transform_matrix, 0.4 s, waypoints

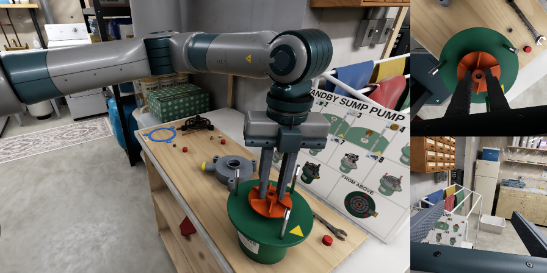R 520 -382 536, 98 19 -7, 18 -98 -3, 128. L 576 -83 175, 0 0 -100, 82 -58 0, 24. Base. Camera 298 -293 491, 44 74 -50, 86 -52 -1
right matrix: 0.077 0.184 0.980 0.520 -0.019 -0.982 0.186 -0.382 0.997 -0.033 -0.072 0.536; gripper: 0.128
left matrix: 0.579 0.815 -0.002 0.576 0.815 -0.579 0.000 -0.083 -0.001 -0.002 -1.000 0.175; gripper: 0.024
base: 0.000 0.000 0.000

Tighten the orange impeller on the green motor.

left matrix: 0.998 0.070 -0.002 0.576 0.070 -0.998 0.003 -0.083 -0.002 -0.003 -1.000 0.175; gripper: 0.000
